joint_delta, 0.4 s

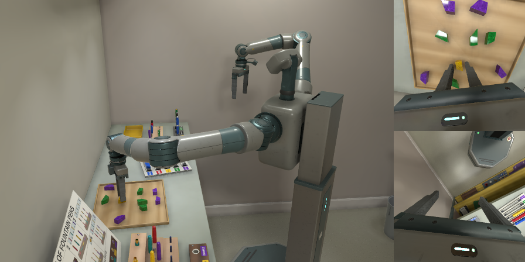R joints -18 132 29 116 -52 78 -141, 470 -358 304, 0 0 -100, 0 100 0, 128. L joints 105 70 -118 92 -85 76 -101, 563 551 37, 0 -1 -100, -86 51 0, 36. Torso joints 647. Base. Camera -452 1459 886, 52 -77 -38, -83 -56 0

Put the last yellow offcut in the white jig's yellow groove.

L492498498502492489505500 B500500500
